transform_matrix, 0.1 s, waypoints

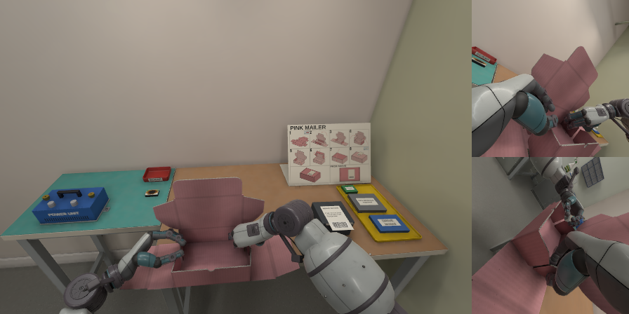R 661 54 38, 45 10 -89, -24 97 -1, 1, tips 19 46 149, 29 63 150, 6 71 151. L 567 256 84, 25 -95 -21, -94 -19 -27, 14, tips 26 -46 151, 30 -76 154, 7 -84 155. Base. Head 9 32. Camera 191 12 686, 84 14 -53, 16 -99 0
right matrix: -0.858 -0.239 0.455 0.661 -0.218 0.971 0.099 0.054 -0.465 -0.014 -0.885 0.038; gripper: 0.001; thumb: 0.019 0.046 0.149; index: 0.029 0.063 0.150; middle: 0.006 0.071 0.151
left matrix: -0.212 -0.944 0.252 0.567 -0.263 -0.194 -0.945 0.256 0.941 -0.266 -0.207 0.084; gripper: 0.014; thumb: 0.026 -0.046 0.151; index: 0.030 -0.076 0.154; middle: 0.007 -0.084 0.155
base: 0.000 0.000 0.000
head: 0.163 0.563

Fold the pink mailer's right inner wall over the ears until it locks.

right matrix: -0.860 -0.256 0.441 0.662 -0.221 0.967 0.129 0.057 -0.460 0.013 -0.888 0.033; gripper: 0.000; thumb: 0.024 0.065 0.143; index: 0.029 0.057 0.147; middle: 0.006 0.068 0.150
left matrix: -0.188 -0.950 0.251 0.566 -0.253 -0.200 -0.947 0.255 0.949 -0.241 -0.202 0.075; gripper: 0.017; thumb: 0.022 -0.041 0.152; index: 0.030 -0.077 0.154; middle: 0.006 -0.079 0.154
head: 0.156 0.564
